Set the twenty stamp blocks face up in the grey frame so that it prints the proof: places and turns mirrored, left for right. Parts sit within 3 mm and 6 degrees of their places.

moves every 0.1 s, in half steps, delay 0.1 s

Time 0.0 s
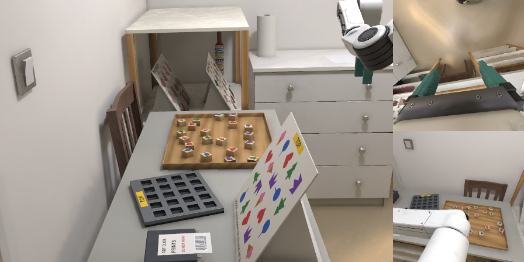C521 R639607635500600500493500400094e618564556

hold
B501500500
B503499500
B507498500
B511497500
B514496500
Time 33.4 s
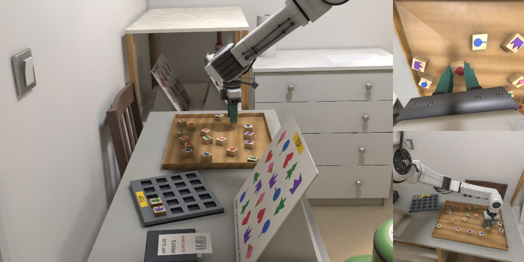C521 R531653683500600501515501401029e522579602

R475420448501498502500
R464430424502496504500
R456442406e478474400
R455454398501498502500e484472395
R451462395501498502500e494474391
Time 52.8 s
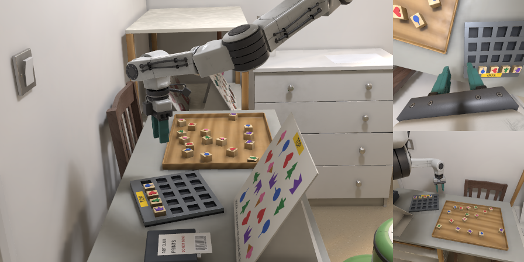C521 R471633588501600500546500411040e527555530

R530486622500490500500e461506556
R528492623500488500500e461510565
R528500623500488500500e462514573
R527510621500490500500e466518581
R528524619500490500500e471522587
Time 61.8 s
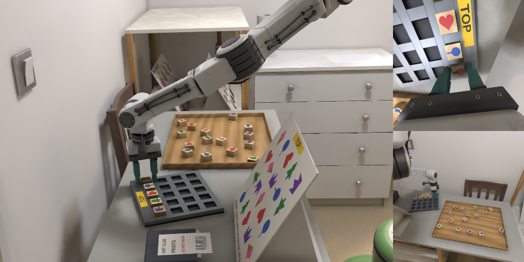C521 R457659564500600501404500472040e526561535

R506428524500498500500e497454473
R511422545500498500500
R518426571
R522436591499498498500
R523448601499496498500e473468523
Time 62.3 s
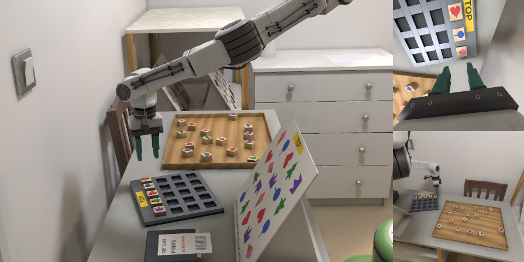C521 R460641575499600501405500470040e523550532

R525458607e469474533
R527468611e467484543
R527474611500498500500e467490549
R528480612e468496556
R526486613502498499500e465496565
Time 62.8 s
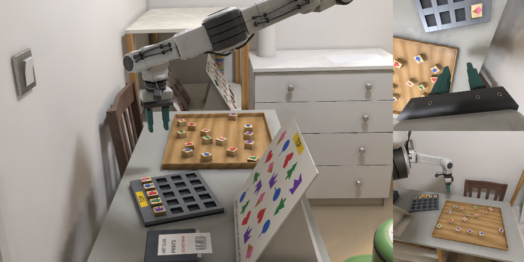C521 R467632604499600500405500467040e514545544

R526492613502496499500
R526498613
R528504614500498500500
R528514612e479514590
R526524609500498500500e483516595
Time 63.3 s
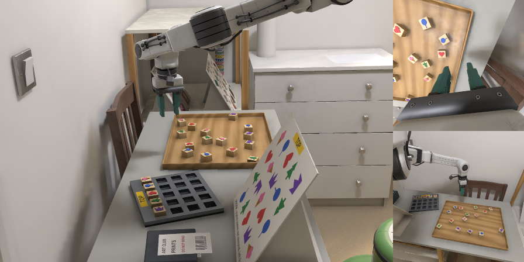C521 R475631635500600501406500465040e507548565

R524538605500498500500e493528597
R524554599500498500500e503536595
R519564579500498500500e509538586
R513566555500498500500e514538566
R507558532501496502500e515534544
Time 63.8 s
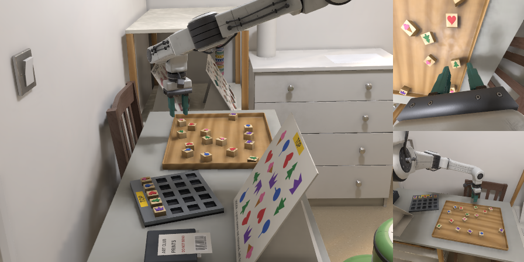C521 R481644659501600500407501463040e508557589

R505542515e510524524
R502522504
R500508500500500500500
hold
R500500500
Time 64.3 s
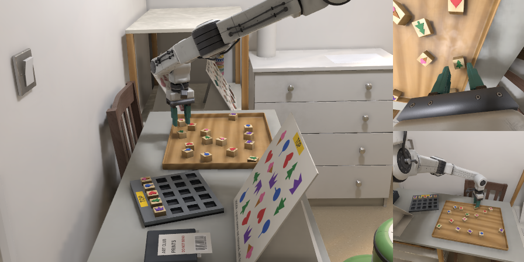C521 R481652663500600500408500462040e510560592

hold
hold
hold
R502514499
R502532499500498500500
R502538499
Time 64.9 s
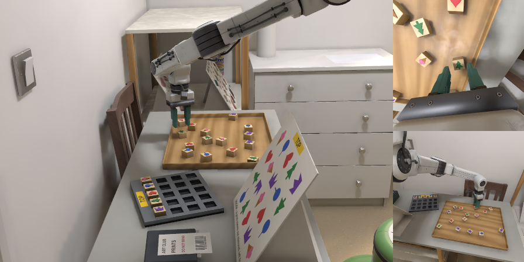C521 R482656662500600500408500461040e511562593

R500534500
R500524500
R500514500
R500506500
hold
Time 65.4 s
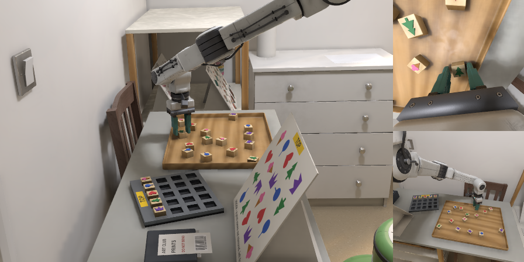C521 R482661662500600500408500461040e513566595

hold
hold
R500498500500500500460
hold
hold
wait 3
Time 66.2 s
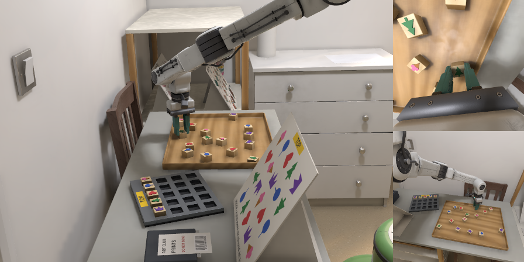C521 R482661662500600500408500461029e513566595

hold
hold
R502488499
R502468499
R499444494500494500500e482466475
R499426483501484502500e477456458
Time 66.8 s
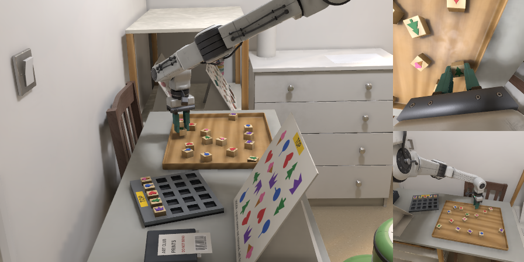C521 R482655662500600500409500460029e511562592

R498418461501474502500e480454430
R501422432503470501500e486460408
R501432408503470503500e495460389
R502446394503470503500e506466384
R502458390503470501500e516476388
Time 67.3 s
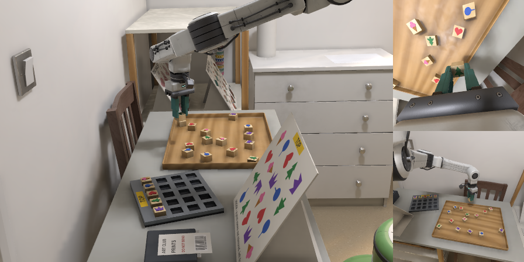C521 R481636643496600503422498438029e508551567

R502466385503470501500e525478388
R501472384503470501500e535480391
R501476384503470501500e543480394
R501480384503470501500e550484399
R501484384503472501500e558488402
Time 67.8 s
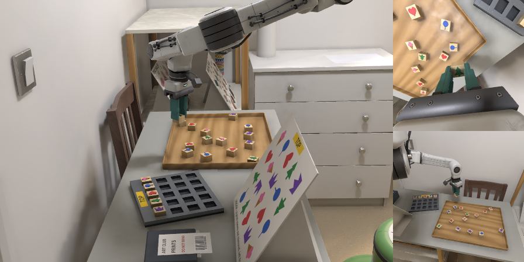C521 R482629612494600504442500418029e518546538

R501488384503472501500e563488409
R500492382503470503500e568490416
R500496382503470503500e571494423
R502502381504470500500e574498430
R501510384504470500500e576502438
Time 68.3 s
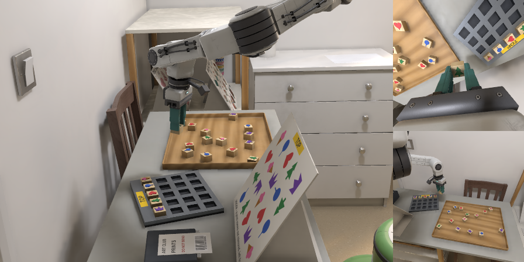C521 R482627580491599506467502406029e536544515

R501514384505470502500e575508447
R502518385505472502500e572510455
R501522384505472502500e570508460
R501528384503470503500
R502532385504470500500
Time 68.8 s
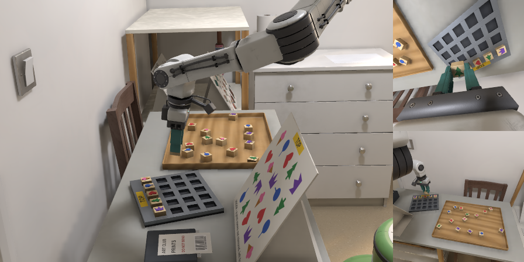C521 R482633549487599507493506400029e555546504

R501540393505470502500
R500552397505472502500e541534495
R501560412505472502500e529536502
R500562436505470502500
R501554462504474500500
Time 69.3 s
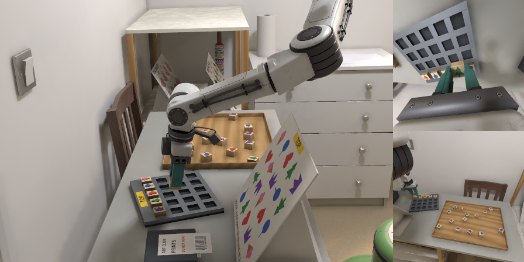C521 R482647525484598509520512403029e565556503

R501540482503484501500
R499522494
R499508498500498500500
hold
hold
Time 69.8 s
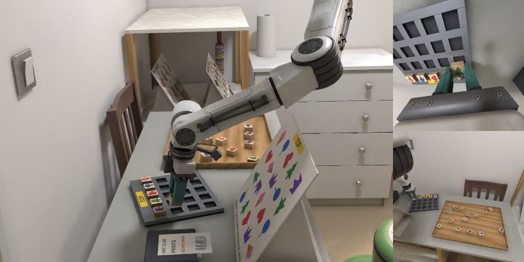C521 R482653522483598509528514405029e566560505

hold
hold
R501514502501500497500
R501528502
R501526502
R500516500
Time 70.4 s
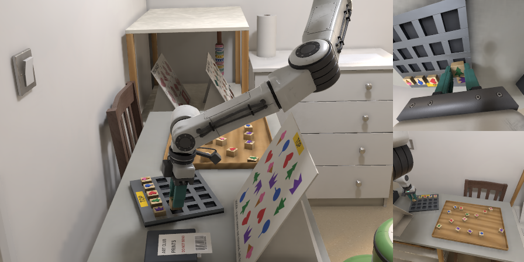C521 R482657522485598510528514405029e565563506

R502510499
R504504498499500498500
R507500497498500496500
R505502498497500493500
R502504499493500488500
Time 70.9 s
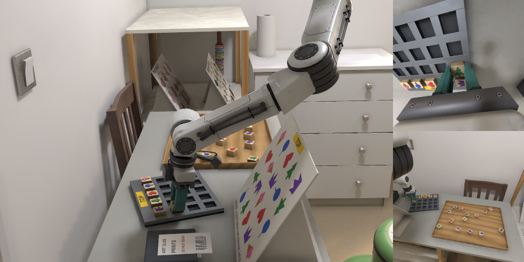C521 R483659522487599509528512405029e564563507

R500506500490500483500
R499506503489500481500e448486516
R499508503492500482500
R498508501495500489500
R498508501
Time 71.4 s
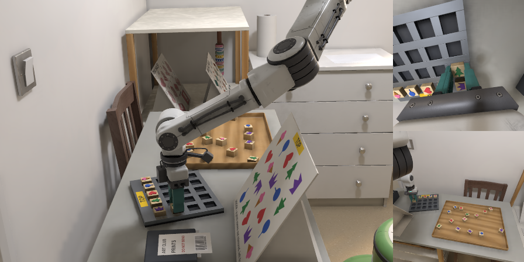C521 R482661522502600501529500404029e553561511

R498504501
hold
hold
R498502501500500500511
hold
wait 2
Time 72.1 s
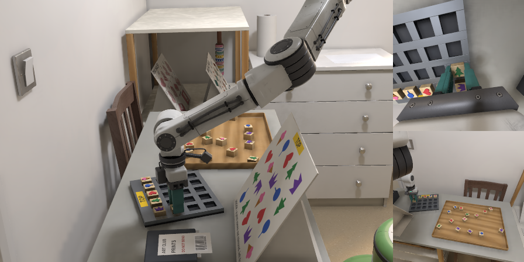C521 R482661522502600501529500404029e552561511

hold
hold
R500488500498498501500
R500468500498496501500
R501444508501496502500
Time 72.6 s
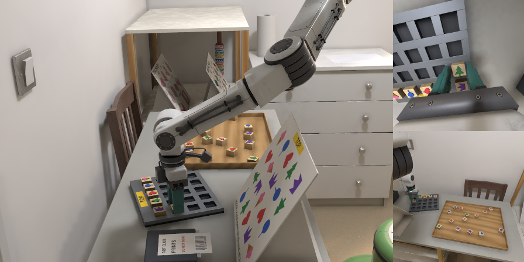C521 R482658522502600500530499405040e553560510

R506426524501496502500e510454474
R511420545500496500500e507448475
R519424568500494500500e505454481
R523432586e497462488
R525442596500496500500e488470497
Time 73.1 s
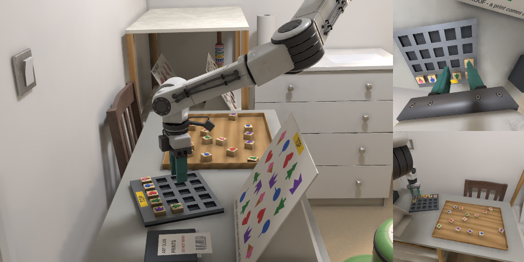C521 R486639536501600500534500406040e555548505

R526456604502494499500e478480505
R526466609e469490514
R527476611500496500500e466496517
R527486611500494500500e459508527
R528496612e454514534
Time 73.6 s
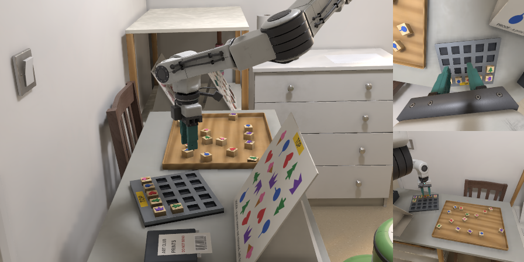C521 R493631565500600500539500408040e547545508

R530506612500496500500e451522541
R529516610500496500500e449530549
R526526609500494500500e447538558
R526540604500494500500e453546562
R526554598e459552566
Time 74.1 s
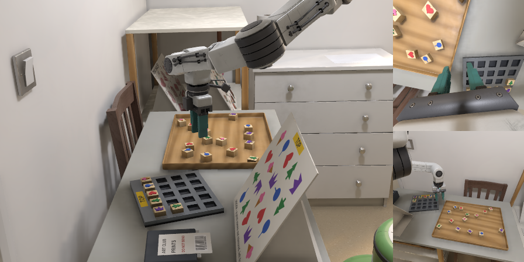C521 R500636594500600500543500410040e533554522

R521562583502496499500e472554560
R515564559500494500500e485550550
R509554535501494502500e496538535
R505540515501496502500
R502524504
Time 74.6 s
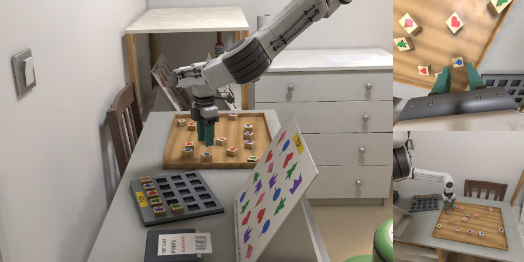C521 R504651608500600500547500412040e530565534

R501510502500498500500
hold
hold
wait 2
R497514499
R497528499500502500500
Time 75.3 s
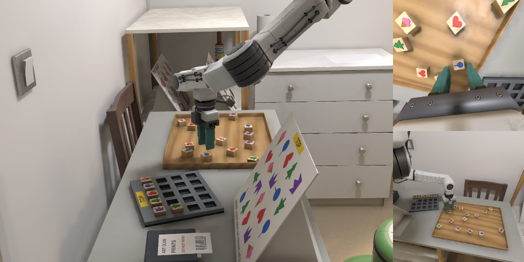C521 R504653608500600500547500412040e530567535

R500536500
R500534500
R501526502
R502514499
R502506499
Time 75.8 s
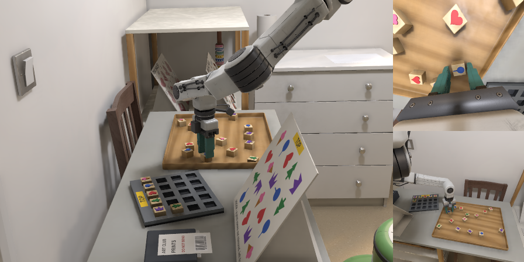C521 R504661608500600500547500412040e531571537

hold
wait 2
R500498500500500500460
hold
hold
R500500500
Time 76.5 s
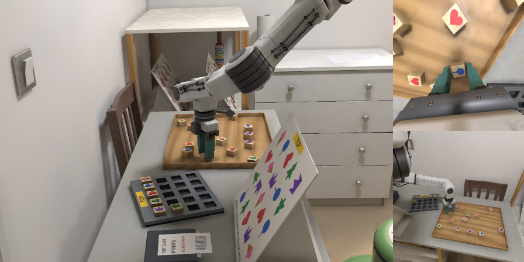C521 R504661608500600500547500412030e531571537

hold
hold
R500488500
R500468500e491482491
R498444495501500502500e491468480
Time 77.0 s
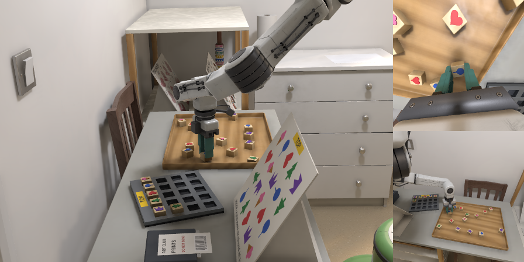C521 R504658608500600500547500412029e531569536

R496424486502504504500e495456469
R490414467503506503500e506446454
R480414439504506505500e522440436
R471424414502506505500e536438427
R467438401502506505500e547442427
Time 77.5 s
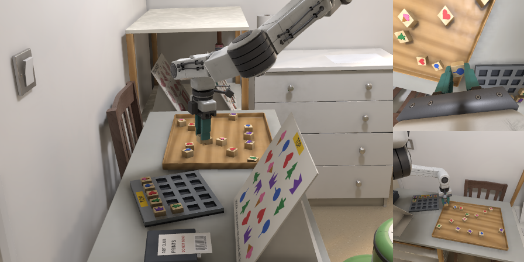C521 R500637596496600503542504410029e534555522

R464454393502506504500e553450433
R463470385502506504500e557462442
R462484384502504505500e561472449
R461500382502504505500e558486459
R462514384502506505500e552496468
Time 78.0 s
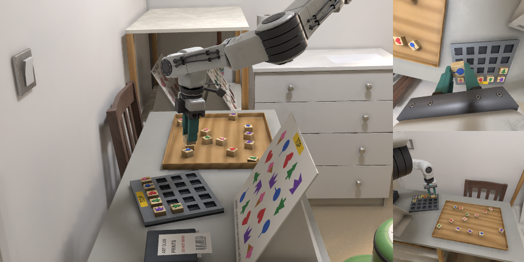C521 R489630566492600505538508408029e549546507

R463528387501506506500e545506478
R465542391501506506500e536520488
R466558399501506506500e528536499
R474568415501506508500e519542505
R481568443501506508500
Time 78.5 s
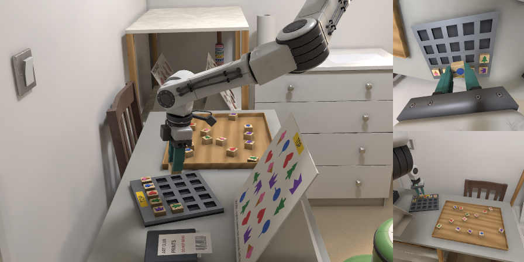C521 R480643538487599508532512406029e558552504

R487556466501506506500
R494540485501504506500
R498524496502504504500
R501510502501502502500
hold
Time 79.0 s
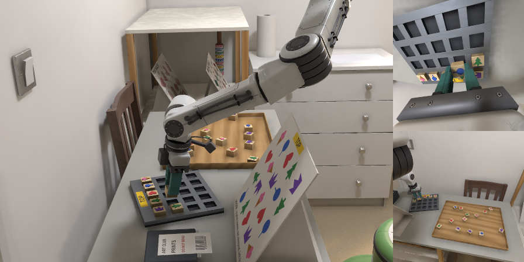C521 R479653533483598510528514405029e560559506

hold
hold
hold
R500514500501500497500
R500528500500502496500
R501526502
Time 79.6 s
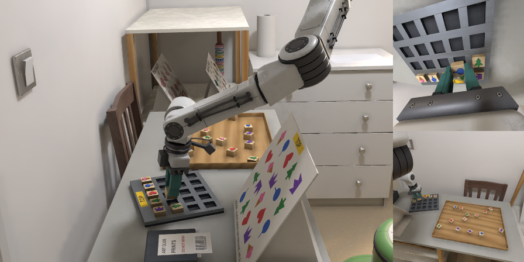C521 R479656533485598510527514405029e559561508

R501516502
R502508499
R504504498
R505502498498500496500
R505502498497500493500
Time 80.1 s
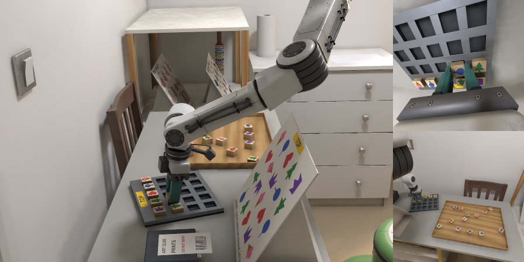C521 R479658533486599509527513405029e558563509

R502504499494500487500
R500506500490500483500
R499506503489500481500e446484522
R497506503490500483500
R496508502493500490500
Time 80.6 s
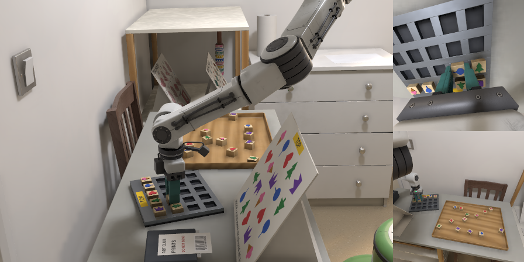C521 R479660533501600502528501404029e548560513

R496508502
hold
hold
R498502501500500500511
hold
hold
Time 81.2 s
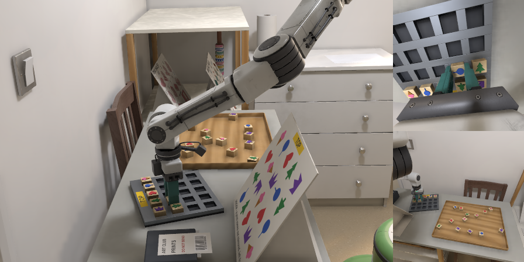C521 R479661533502600500529500404029e546560515

hold
hold
R501500502
R501496502
R501478502500494500500
